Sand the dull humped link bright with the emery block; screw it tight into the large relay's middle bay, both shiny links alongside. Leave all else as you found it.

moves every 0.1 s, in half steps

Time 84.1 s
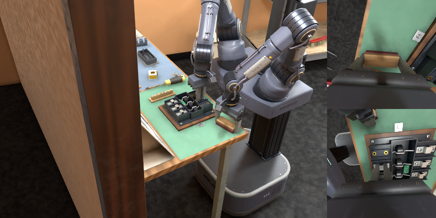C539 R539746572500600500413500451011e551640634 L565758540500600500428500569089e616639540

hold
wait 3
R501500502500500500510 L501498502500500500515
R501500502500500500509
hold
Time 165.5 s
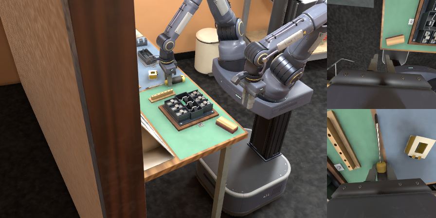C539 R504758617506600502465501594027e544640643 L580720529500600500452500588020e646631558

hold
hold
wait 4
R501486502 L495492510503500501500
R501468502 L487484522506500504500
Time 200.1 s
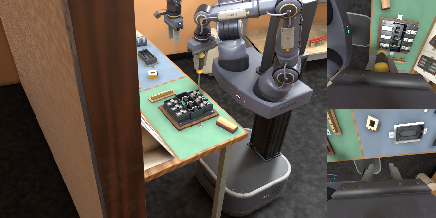C539 R510719655500600500451500587045e569632699 L537710583500600500415500447029e610630566

L502498499500500500500
L502500499
L502506499
L502512499500508500500
L504508500500544500500
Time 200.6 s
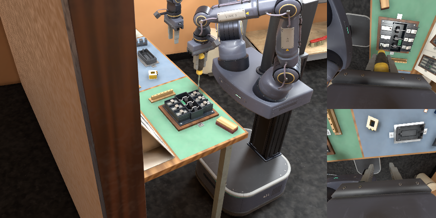C539 R510719656500600500451500587045e569632699 L537711583500600500412500453029e610630566

L504504500500584500500
L504504499500600500500
L504504499500604500500
L504504499500604500500
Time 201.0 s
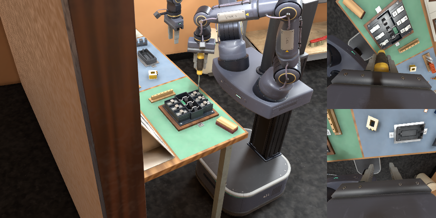C539 R510719656500600500451500587045e569632699 L537711583500600500403500526029e610631562

L504504499500606500500
L504504499500604500500
L504504499500606500500
L503504497500606500500
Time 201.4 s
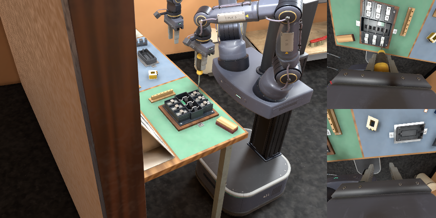C539 R510719656500600500451500587045e569632699 L537711583500600500451500587029e609632559

L503504497500608500500
L501504497500606500500e493510477
L502504499500604500500
L502504499500606500500
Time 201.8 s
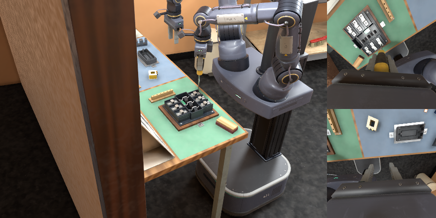C539 R510719655500600500451500587045e569633699 L537711583500600500527500596029e608634555

L502504499500604500500
L502504499500606500500
L502504499501604502500
L502504499501608502500
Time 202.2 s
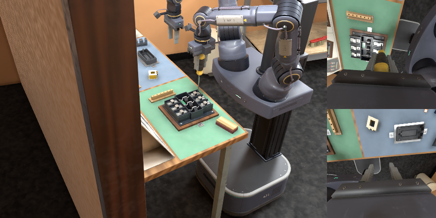C539 R510719655500600500451500587045e569632699 L537711583500600500588500547029e607636551

L502504499500606500500
L500504500500604500500
L502504499500604500500
L503504501500606500500
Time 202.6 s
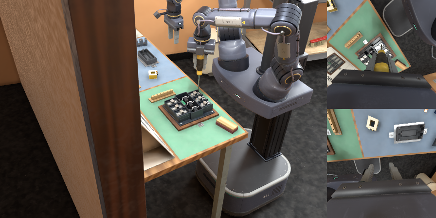C539 R510719655500600500451500587045e569633699 L537711583500600500595500470029e605638547

L503504501500604500500e487518473
L503504501500606500500
L503504501502598499500
L503496501502562499500
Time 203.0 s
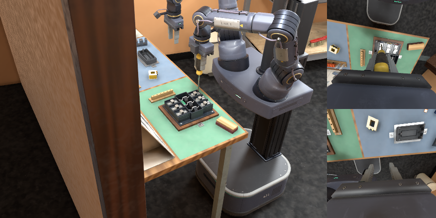C539 R510719655500600500451500587045e569632699 L537711583500600500551500414029e603642542

L503490501502516499500
L504490499500460500500
L504494499500416500500
L502498499500400500500
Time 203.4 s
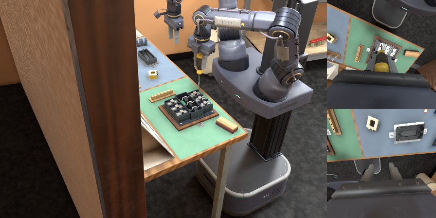C539 R510719655500600500451500587045e569633699 L537710583500600501580500440029e604640544

L502498499498398501500
L502498499498396501500
L504498499500396500500
L504498500500396500500
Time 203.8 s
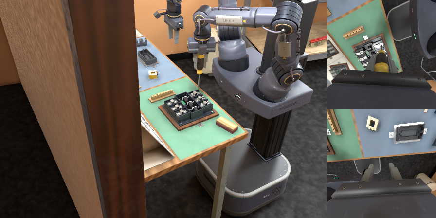C539 R510719655500600500451500587045e569632699 L537710583500600500599500514029e606637548

L504498500500396500500
L504498500500394500500
L502500499500396500500
L503498501500398500500
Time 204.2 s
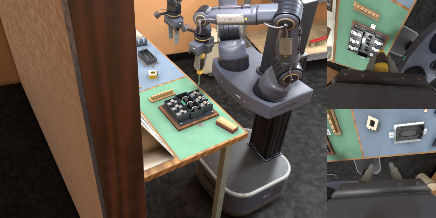C539 R510719655500600500451500587045e569632699 L537710583500600500559500581029e608635552

L503498501500396500500
L503498501498398501500
L503498501498396501500
L503498501501396502500
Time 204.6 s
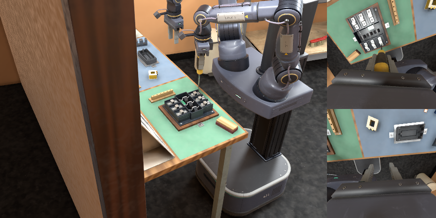C539 R510719656500600500451500587045e569632699 L537710583500600500484500599029e609633556

L503498501501394502500
L503498501500394500500
L502498499500398500500
L503500501500398500500
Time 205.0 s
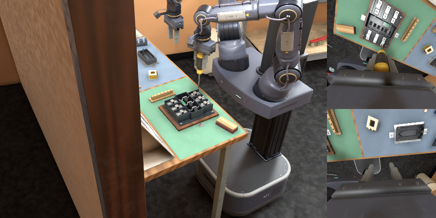C539 R510719656500600500451500587045e569632699 L537710583500600500418500557029e610632560

L503498501500396500500
L501498502500396500500
L501498502501396502500e501498508
L500500500501394502500
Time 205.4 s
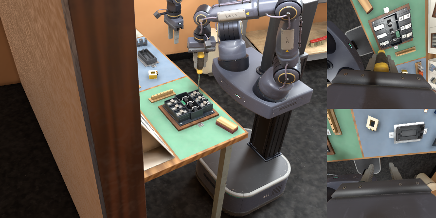C539 R510719656500600500451500587045e569632699 L537710584500600500402500481029e610631563

L501498497500402500500
L502498499500442500500
L503498501498480501500
hold
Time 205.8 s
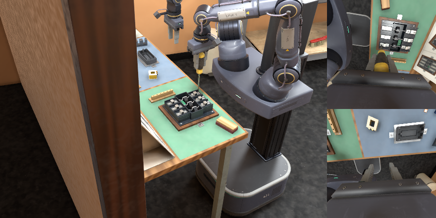C539 R510719656500600500451500587045e569632699 L537710584500600500415500447029e610631565

L502498499500500500500
L502500499
L504508499
L504512500500506500500
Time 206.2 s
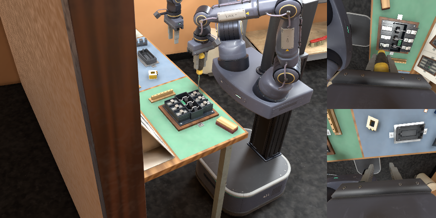C539 R510719656500600500451500587045e569632699 L537711583500600500415500447029e610631565

L504508499500544500500
L504504500500584500500
L504504499500602500500
L504504499500606500500
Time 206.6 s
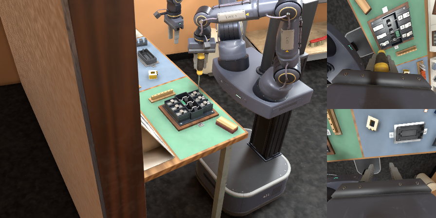C539 R510719656500600500451500587045e569632699 L537711583500600500400500506029e610631563

L504504499500606500500
L504504499500606500500
L504504499500606500500
L504504499500604500500
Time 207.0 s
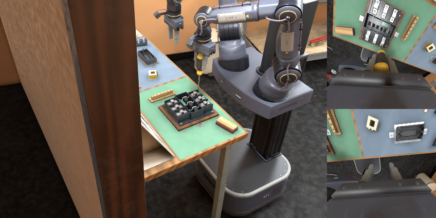C539 R510719656500600500451500587045e569632699 L538711583500600500434500575029e609632559

L502504499500606500500
L502504499500608500500
L502504499500606500500
L502504499500604500500
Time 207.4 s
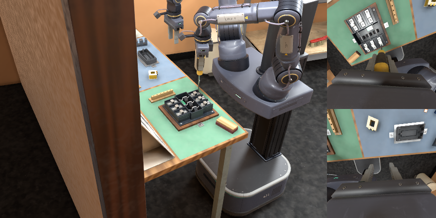C539 R510719655500600500451500587045e569632699 L537711583500600500508500600029e608634556

L502504499500606500500
L502504499500608500500
L502504499500606500500
L502504499500604500500
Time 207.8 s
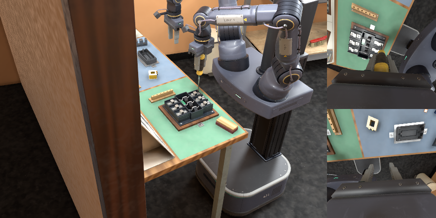C539 R510719655500600500451500587045e569632699 L537711583500600500577500564029e607635552

L502504499500604500500e490514476
L502504499500606500500
L502504499500606500500
L502504499500608500500
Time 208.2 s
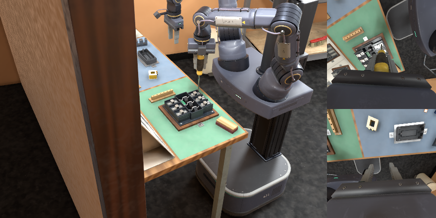C539 R510719655500600500451500587045e569633699 L537711583500600500599500490029e605638547

L502504499500604500500
L503504501500606500500
L503504501500604500500
L503504501500598500500
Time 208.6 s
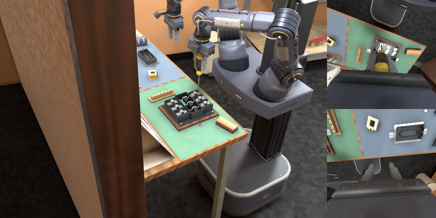C539 R510719655500600500451500587045e569633699 L537711583500600500563500422029e603641543

L502496499502562499500
L502490499502516499500
L504490500500460500500
L504494500498416501500
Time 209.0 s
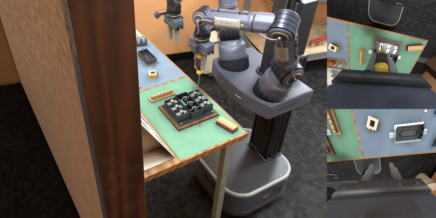C539 R510719655500600500451500587045e569633699 L537710583500600500567500425029e603641543

L502498499500400500500
L502498499500398500500
L504498499500398500500
L504498499500396500500
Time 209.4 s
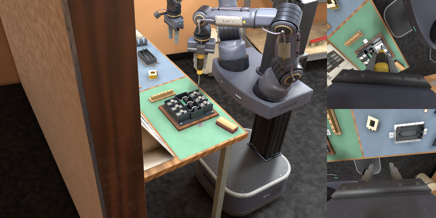C539 R510719655500600500451500587045e569633699 L537710583500600500600500494029e606638547

L503498501500394500500
L503498501498394501500
L504498500498396501500
L504498500500396500500e504494511
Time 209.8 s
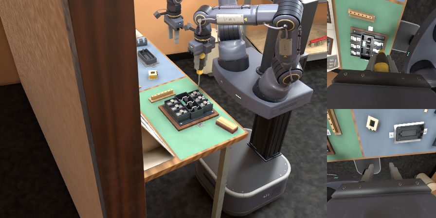C539 R510719656500600500451500587045e569633699 L537710583500600500574500568029e608635552

L502498499500398500500
L502498499500396500500
L503498501501394502500
L503498503501394502500
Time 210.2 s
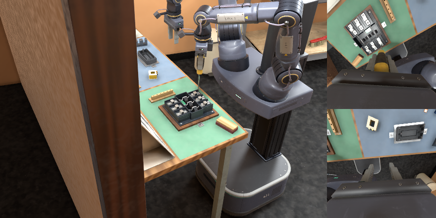C539 R510719656500600500451500587045e569633699 L537710583500600500503500600029e609634555

L503498503500396500500
L503500501500396500500
L502500499500396500500
L503498501500394500500
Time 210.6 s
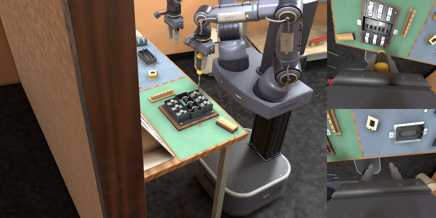C539 R510719655500600500451500587045e569633699 L537710583500600500431500572029e609633559

L501498502500396500500
L501498502501394502500
L502498499500396500500
L502498499500396500500
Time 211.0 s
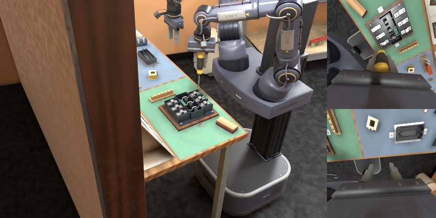C539 R510719656500600500451500587045e569633699 L537710583500600500400500500029e610631562

L502498499498398501500
L503498501500406500500
L503500501500440500500
hold
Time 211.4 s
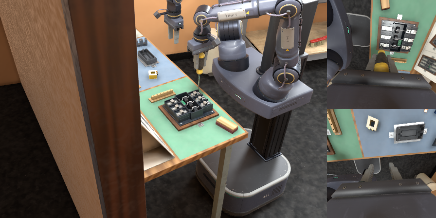C539 R510719656500600500451500587045e569633699 L537710583501600500415500447029e610631565

hold
L502498499501500502500
hold
L503498501500500500500
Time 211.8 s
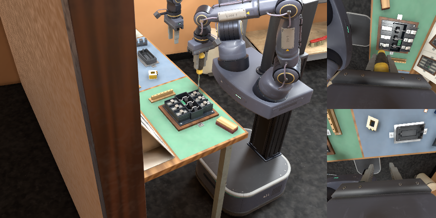C539 R510719655500600500451500587045e569633699 L537710583500600500415500447029e610631565

hold
L503506501
L504512499500506500500
L504508499500544500500
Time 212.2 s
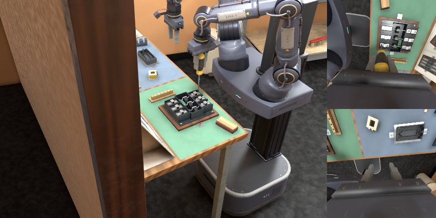C539 R510719656500600500451500587045e569633699 L537711583500600500412500453029e610631565

L504504500500584500500
L504504499500600500500
L504504499500604500500
L504504499500604500500
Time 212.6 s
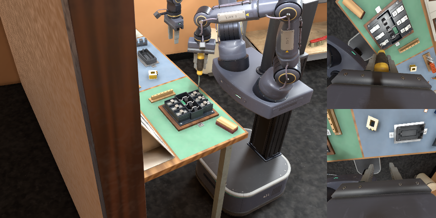C539 R510719656500600500451500587045e569633699 L537711583500600500403500525029e610631562

L504504499500604500500
L504504499500608500500e493508477
L504504499500606500500
L503504497500606500500
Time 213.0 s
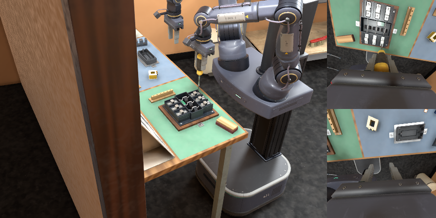C539 R510719655500600500451500587045e569632699 L538711583500600500451500587029e609633558

L501504497500604500500
L501504497500606500500
L502504499500604500500
L502504499500604500500
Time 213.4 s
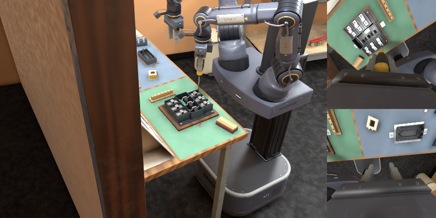C539 R510719655500600500451500587045e569632699 L537711583500600500528500596029e608634554

L502504499500604500500
L502504499500604500500
L502504499500606500500
L502504499500608500500
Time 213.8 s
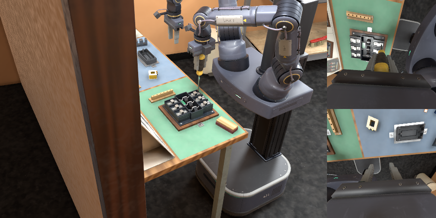C539 R510719655500600500451500587045e569632699 L537711583500600500588500547029e607636551

L502504499500604500500
L502504499502604499500
L502504499502606499500e487516473
L503504501500604500500
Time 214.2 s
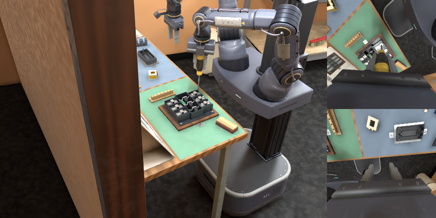C539 R510719655500600500451500587045e569632699 L537711583500600500595500470029e605639546

L503504501500606500500
L503504501500606500500
L503504501502598499500
L502496499502548499500
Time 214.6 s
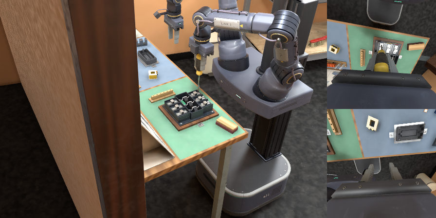C539 R510719655500600500451500587045e569632699 L537711583500600500552500415029e603642542

L502490499502494499500
L504490500500446500500
L504494500498414501500
L502498499500400500500
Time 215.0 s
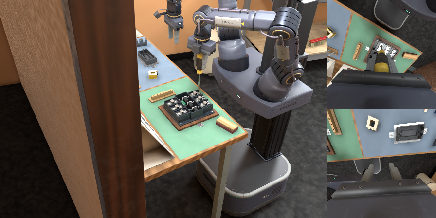C539 R510719656500600500451500587045e569632699 L537710583500600500585500448029e604640544

L502498499500400500500
L504498499500400500500
L504498499500400500500
L504498500500398500500
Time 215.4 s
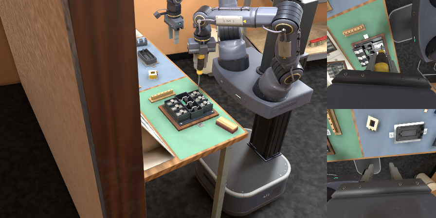C539 R510719655500600500451500587045e569632699 L537710583500600500597500522029e606637548

L503498501500398500500
L503498501500398500500
L503498501500400500500
L504498500500398500500
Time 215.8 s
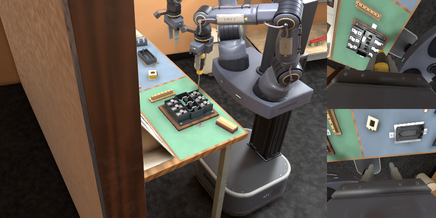C539 R510719655500600500451500587045e569632699 L537710583500600500554500584029e608635553

L504498500500400500500e504496509
L503498501500400500500
L502500499500398500500
L503498501500398500500
